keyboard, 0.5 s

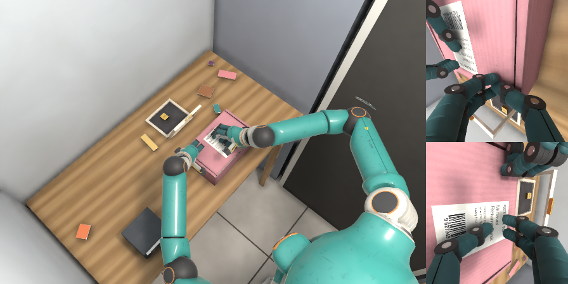R 53 1116 615, -56 74 38, -60 -68 42, 13, tips 0 -15 145, 12 16 147, -12 16 147. L -36 1125 570, 22 74 63, -62 61 -49, 0, tips 0 0 144, 12 -7 146, -12 -6 146. Base. Camera 2023, 2 88 47, 100 -3 0

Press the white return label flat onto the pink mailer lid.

R> d12 f1 s11 z6 thumb 0 -5 1
